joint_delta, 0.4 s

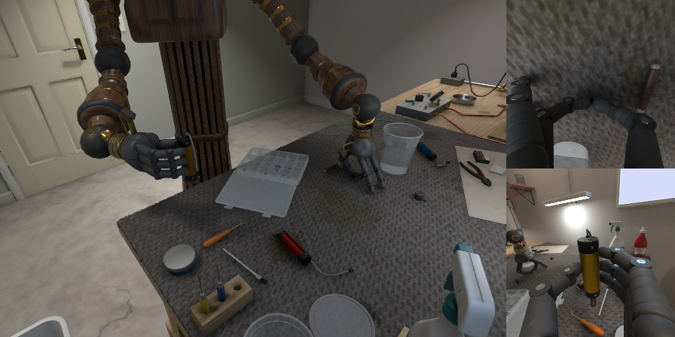R joints 36 -10 39 90 -60 -17, 715 88 249, 39 92 0, 92 -39 0, 22, tips 0 -21 144, 23 19 146, 0 19 146, -23 19 146. L joints 14 35 56 35 -76 11, 472 566 10, 0 0 -100, -86 -50 0, 2, tips 0 12 129, 23 -91 139, 0 -8 131, -23 -92 138. Torso joints 916. Camera 1251 217 543, -85 2 -53, 5 100 -4

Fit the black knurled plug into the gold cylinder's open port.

R499500502499500501485t500528487i500482493m500481492r500482492 L490509527508484511498t500494496i500508504m500509494r500507504
